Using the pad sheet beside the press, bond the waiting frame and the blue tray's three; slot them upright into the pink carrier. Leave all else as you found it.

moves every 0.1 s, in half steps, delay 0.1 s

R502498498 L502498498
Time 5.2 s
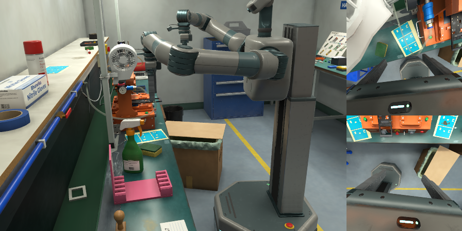C519 R510581708500600500501500600128e549527783 L468602609500600500501500600128e504546533

R502492498 L502492498
R502478498e496482498 L502478498e498484502
R502462498e496464498 L502462500e498466502
R502452498e496452498 L502452500e498454502
R504454498e496456498 L504456500e498458502
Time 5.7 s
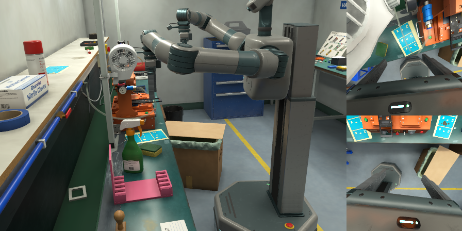C519 R510579708500600500501500600128e549525783 L468599609500600500501500600128e504544533

R504468500e498470498 L504470498e498472502
L502484498
hold
hold
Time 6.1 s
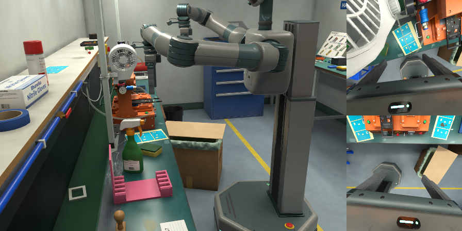C519 R510573708500600500501500600128e549519783 L469594609500600500501500600128e504538533

hold
hold
R502498498 B499498501
B495490504
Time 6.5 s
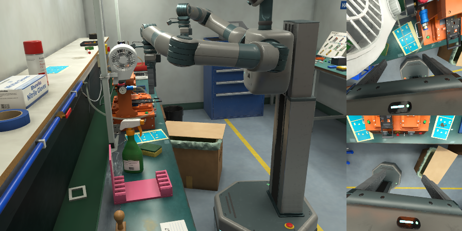C519 R510573708500600500501500600128e549519783 L468593609500600500501500600128e504538533

B490478510
B484465515
B479454519
B476447522
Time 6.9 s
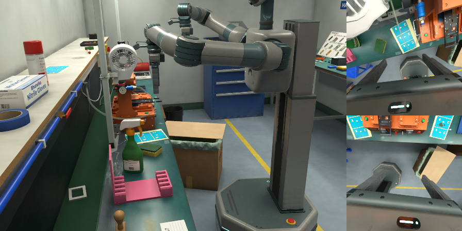C519 R513573715500600500497500600128e549519789 L474594614500600501497499600128e511538538

B476445524
B476446523
B478451521
B482459518
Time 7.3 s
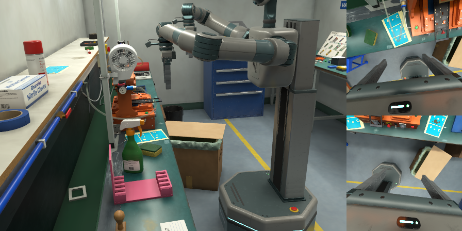C519 R518573732500600500491500600128e549519807 L487593629500600500491500600128e528538554

B487470514
B492482508
hold
hold
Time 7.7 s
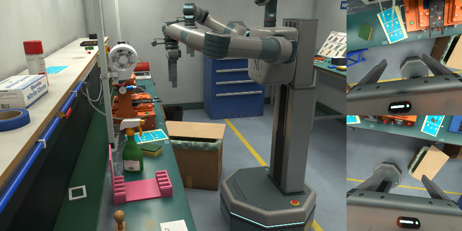C519 R520573740500600500487500599128e548519818 L492593636500600500487500599128e538538564

hold
hold
hold
hold
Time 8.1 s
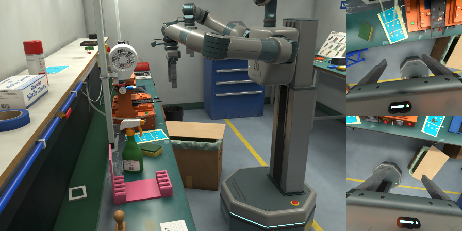C519 R519573739500600500487500599128e548519818 L492594635500600500487500599128e538538564

hold
hold
hold
L504498500
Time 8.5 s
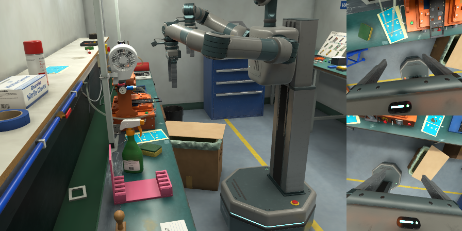C519 R520573739500600500487500599128e548519818 L492593635500600500487500599128e538538564

L506500506504498500500
L509502515508494497500
L512506525514490495500
L516508535520486493500e500516496
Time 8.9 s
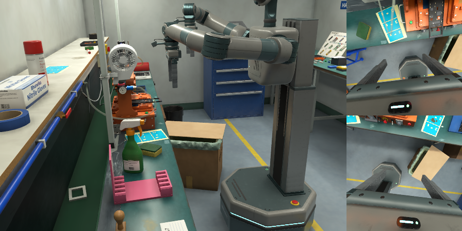C519 R520573739500600500487500599128e548519818 L493594637501600502486498599128e538538564

L521508547525482490500e500518496
L528506558531476488500e503522490
L533504570535472484500e501530492
L537498580541466479500e505536486
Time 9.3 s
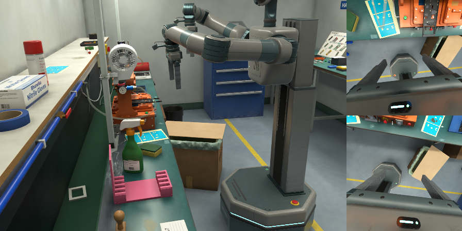C519 R520573739500600500487500599128e548519818 L496595644506598516475485596128e538541563

L540492588544462473500e507538483
L540482593550456467500e509544481
L541470597553452460500e509544483
L539454600555446452500
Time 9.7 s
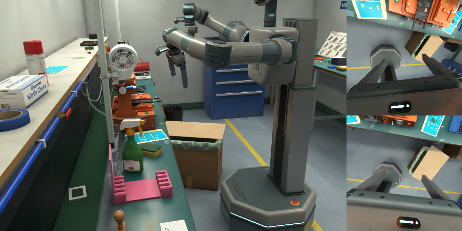C519 R520573739500600500487500599128e548519818 L502594658514590541452469582128e539546561

L535438600558442444500
L528422594560438434500e515558479
L520408587561436426500e518562477
L505394574562434416500e522560474
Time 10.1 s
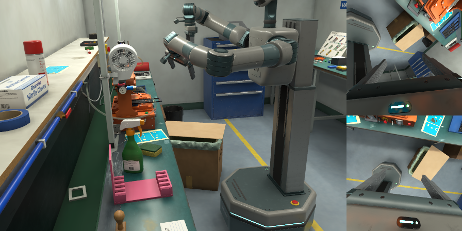C519 R520573739500600500487500599128e548519818 L507585674520567572420469551128e541554557

L490384559564434405500e526562472
L471378540565436395500
L451374517567438387500
L431380495568440379500
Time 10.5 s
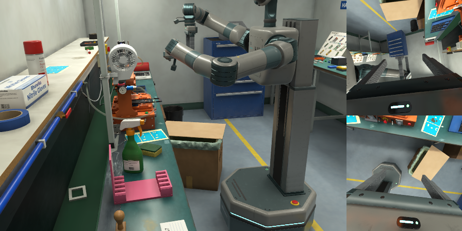C519 R520573739500600500487500599128e548519818 L505567684514529595401507512128e545562553

L412390470569442371500
L394408447571446365500
L383428428571450365500
L382448422569454371500
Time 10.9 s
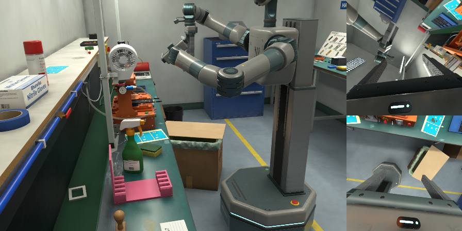C519 R520573739500600500487500599128e548519818 L491550680488490599428570498128e550572549

L393464431560458384500
L406480446549460396500
L419500459538462405500
L431524465530462408500e499452488
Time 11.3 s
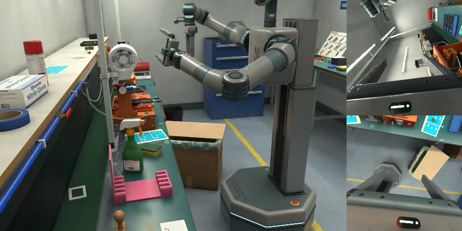C519 R520573739500600500487500599128e548519818 L474544669455479587484597516128e555575545

L443550462526462406500e499454490
L459572461527462402500e499458492
L475586460531462398500e498462496
L489592459537460397500e498468496
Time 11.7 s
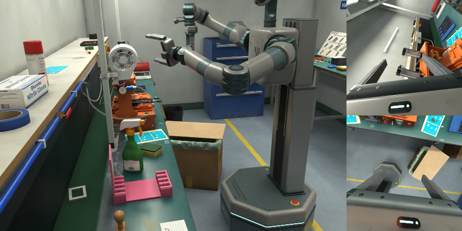C519 R520573739500600500487500599128e548519818 L464552664432496573530590532128e555568543

L503598456539458399500e496470500
L517602451538454405500e500472496
L529602448534450410500e498474498
L540602443530448416500e498474500
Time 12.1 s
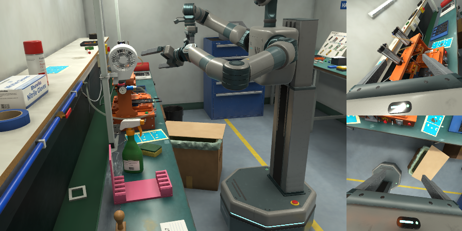C519 R520573739500600500487500599128e548519818 L464568657422524558560554559128e555564543

L550600440527446422500e496474502
L560596438521446428500e498474500
L566590435518446433500e500476498
L570580435514446439500e498476500
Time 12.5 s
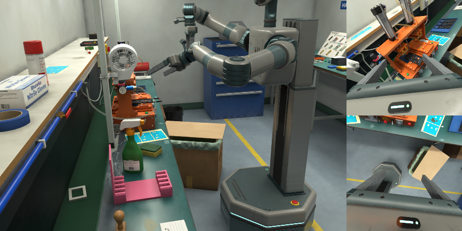C519 R520573739500600500487500599128e548519818 L472584647423550540555518582128e555560542

L574576435510446445500e498478500
L576568435505448452500e496482502
L574556435503450458500e496480504
L572548437500452464500
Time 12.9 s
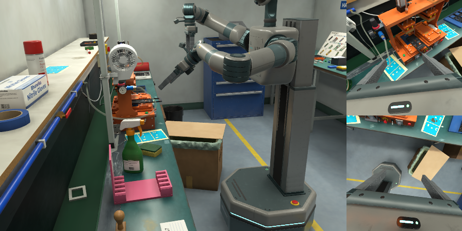C519 R520573739500600500487500599128e548519818 L483596637432570522531499595128e555557542

L568540441498456468500
L564532446496460472500
L559524450496464476500
L553518456497470480500e500490500
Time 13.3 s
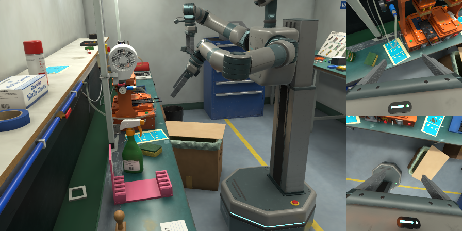C519 R520573739500600500487500599128e548519818 L494603628442581507506497600128e555555542

L545514461495474484500e500488500
L538510467495478488500e500490498
L528508474495484492500e498496502
L519504483498488494500e498498502
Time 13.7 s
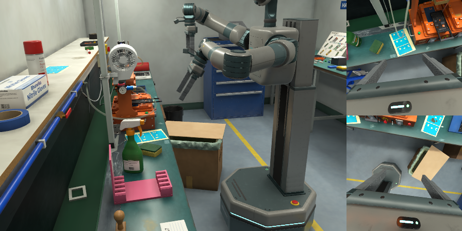C519 R520573739500600500487500599128e548519818 L500605621449586497492499600128e555553541

L513502489e498500504
Le500498500
hold
hold
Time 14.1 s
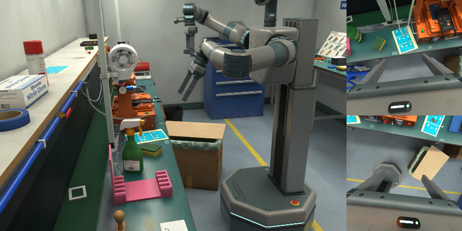C519 R520573739500600500487500599128e548519818 L502606620450587494488500599128e555553541

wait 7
R504500496498500500500
R507502489496502498500
R511504479494504494500
R516506469489508493500
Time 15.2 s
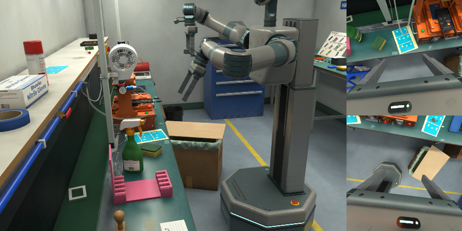C519 R520573739500600499487501599128e548519818 L502606620451587494488500599128e555552541

R519508459485510489500 L504498500
R525508450481512487500e494506494
R530508440477514484500e491506493
R533506432475518480500e489506491
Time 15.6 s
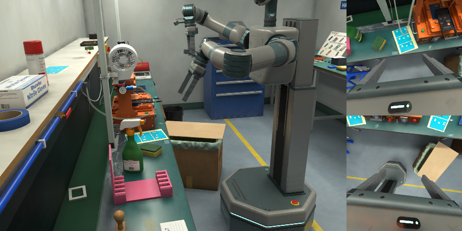C519 R522574733506600492492508599128e547520818 L502606620451587494488500599128e555552541

R537504421472522474500e488510495
R540502413470526470500e485510493
R542496405468530466500e483514491 L500498500
R543488399465534462500e483516491
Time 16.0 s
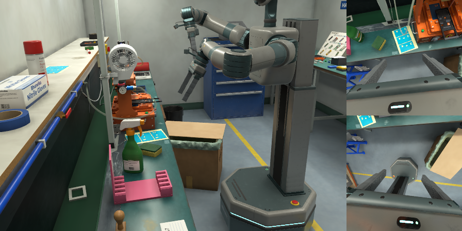C519 R528576721516596477505523597128e545520816 L503606620451587494488500599128e555553541

R541482393463538458500e481520491
R538472387463544452500e481520491
R532464386464548446500e479522489
R524456384464552440500e479524487
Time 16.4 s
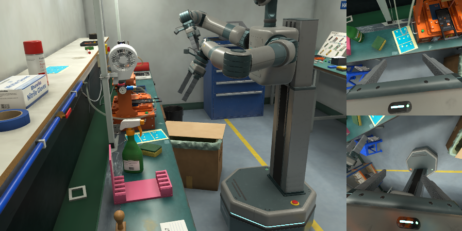C519 R534574704529584455531536588128e543523815 L502605620450587494488500599128e555552541

R510448383466556436500e477526488
R496440386467560430500e477526488
R480436389469564426500e477528488
R463436394471568420500e477530488
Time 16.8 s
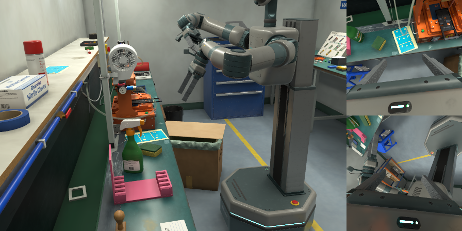C519 R536566686537562431566534566128e539526813 L502606620450587494488500599128e555552541

R443440402472570414500e477530486
R422444411474572408500
R403452422477576403500
R385464434481578397500
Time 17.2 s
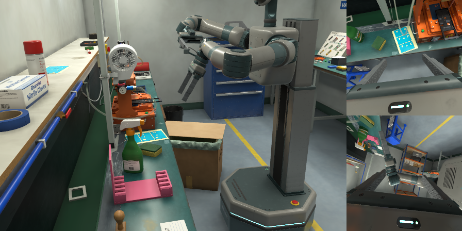C519 R529557670529534411595504532128e536529811 L502606620451587494488500599128e555553541

R372474444483578391500
R363486455482578385500
R357498468482580379500
R358512478480580375500
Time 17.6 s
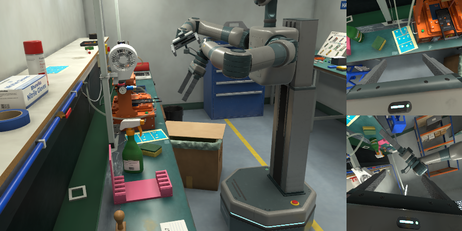C519 R509552660503515401586450495128e532533808 L502606620450587494488500599128e555553541

R367524489477578373500
R380534498476574375500e470522464
R394542505476572379500e472512466
R411548512474570383500e474506466
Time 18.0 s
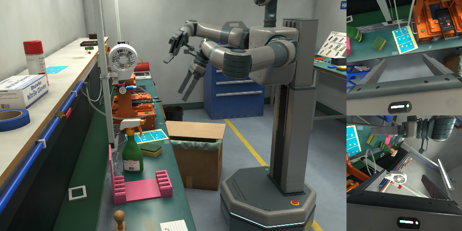C519 R487555657470514405527406478128e528537803 L502606620451587494488500599128e555552542

R425556517474570387500e473506464
R439564522473570392500e473510462
R454568525473570398500e473510460
R468574530475570403500e475506460
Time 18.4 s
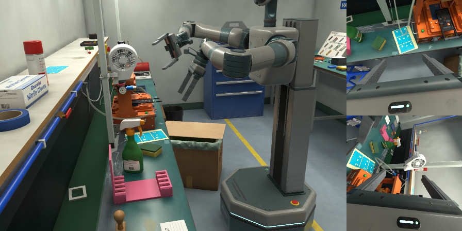C519 R474563659449527418460409495128e524538798 L502606620450587494488500599128e555552542

R482576533478570407500e477502463
R496578536480568413500
R507578540483568419500
R517576541487568425500
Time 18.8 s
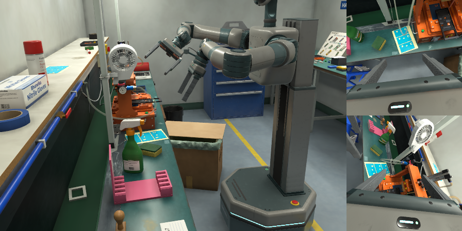C519 R469575664440547435423443529128e520539792 L502606620451587494488500599128e555552541

R525572542489568429500
R535566544492566434500
R541562545496564440500
R547556545498562446500
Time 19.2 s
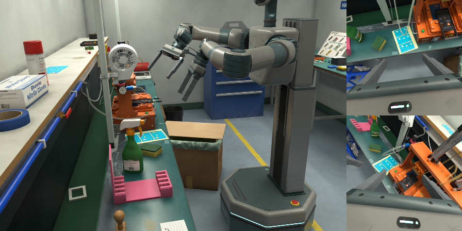C519 R472587671443567453424478561128e517540787 L502606620451587494488500599128e555552541

R549550545501558452500
R551544545503556458500
R551538543505552462500
R551530539506548466500
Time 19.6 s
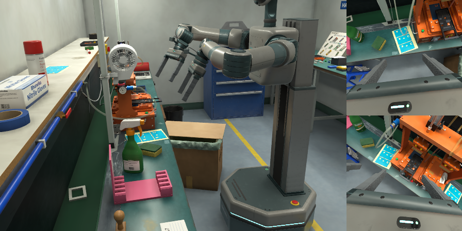C519 R479596678451582470445498584128e515540783 L502606620451587494488500599128e555552541

R547524537506542470500e491508479
R544520535508538475500e491508483
R540516531509534479500e491510481
R536512530509530481500e493506482
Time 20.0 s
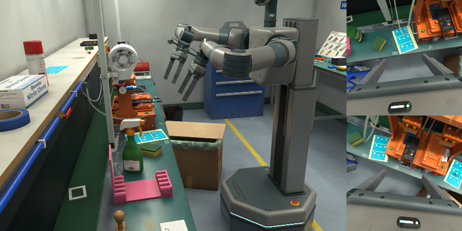C519 R487601684460590484468503595128e514541779 L502606620450587494488500599128e555552541

R532508524507524485500e495504486
R527506520505520488500e495508488
R521504517505516492500
R515502513504512494500
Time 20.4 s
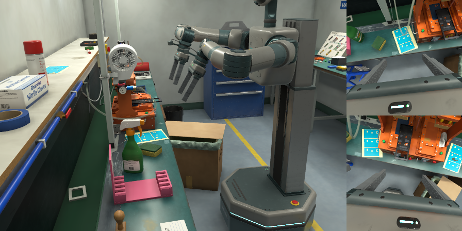C519 R492603688467594493483501598128e513541777 L502606620451587494488500599128e555553541

R511502507
hold
hold
hold
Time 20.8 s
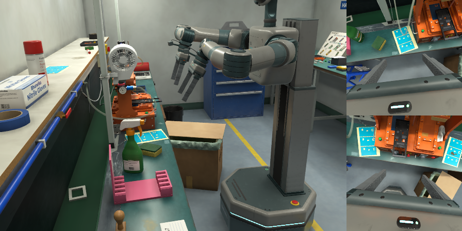C519 R494603689469595496488500599128e512542777 L502606620450587494488500599128e555552541

hold
hold
R502498502
R502496502
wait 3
R488504495500500500482 L488504503500500500479
R469512484500500500460 L470514506500500500460
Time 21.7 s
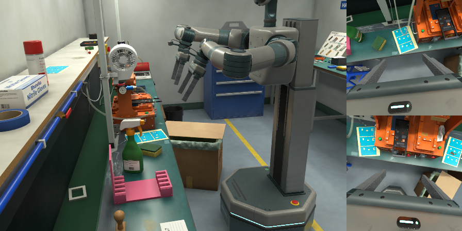C519 R494603689469595496488500599128e512541777 L502606620450587494488500599128e555552541

R440524470500498500460 L445526510498500500460
R417532459500498500460 L423536513498500500460
R403538452500496500460 L409540516500500502460
R401538453500496502466 L407542516500500502460e468524532
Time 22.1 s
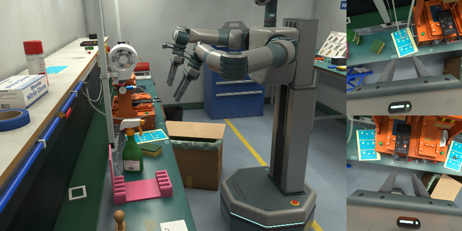C519 R484607684470595496487500599043e511544773 L493610621451587494488500599047e553555544

R417532459 L421536513500500502460
R436524468 L441526510500500502482
R463514480 L464514506
hold
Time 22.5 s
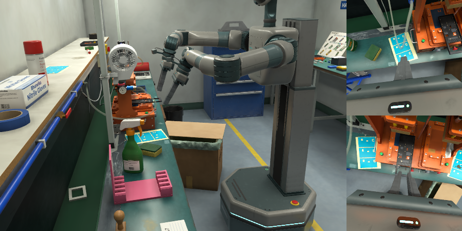C519 R471612678470595496486499599020e508548765 L481616623451587494487500599000e548558549

R494500496
L500498502
hold
hold
hold
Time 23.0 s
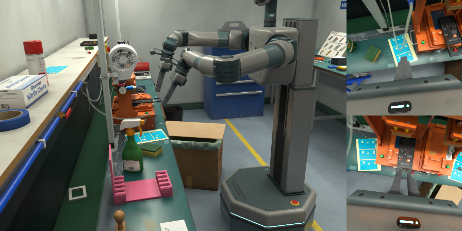C519 R469613677469595496485500599020e508549763 L479616623450586494488500599000e547559550

hold
hold
L502496502
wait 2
R498516500e500504498
R494534498500498500500
R492550499
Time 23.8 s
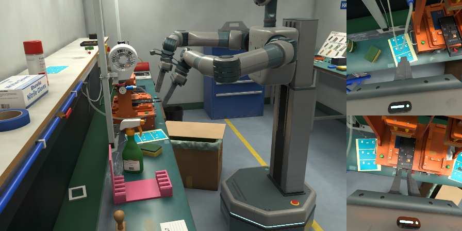C519 R469614677469595496485500599020e508549763 L479616623450586494487500599000e547559550

R490552499 L500498502
R494548500500498500500
R498538500
R502528500
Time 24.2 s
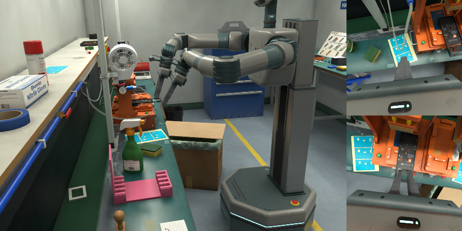C519 R467623677470595496484500599020e508553763 L479616623450586494488500599000e547559550

R504520500498500500500
R508514501
R510506503
hold
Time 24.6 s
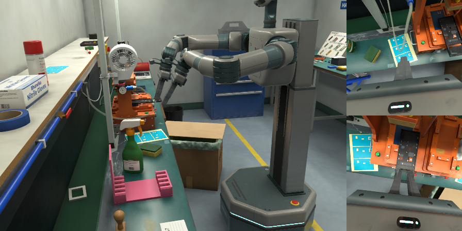C519 R468626677470595495484500599020e508556763 L479616623450586494488500599000e547559550

R506498502500500500522
hold
hold
hold
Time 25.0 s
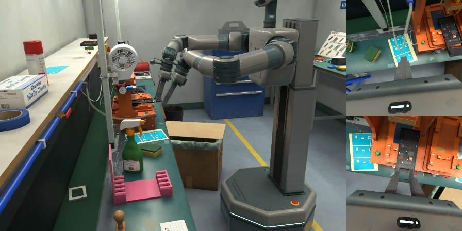C519 R468626677470595495484500599034e508556763 L479616623450586494488500599000e547559550

hold
hold
hold
hold
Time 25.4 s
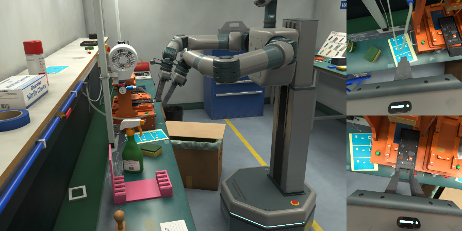C519 R468626677470595495484500599034e508556763 L479616623450586494488500599000e547559550

hold
hold
hold
hold
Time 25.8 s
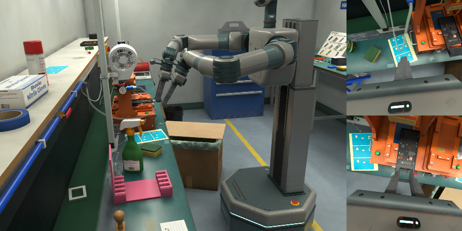C519 R468626677470595495484500599034e508556763 L479616623450586494488500599000e547559550

hold
hold
hold
hold
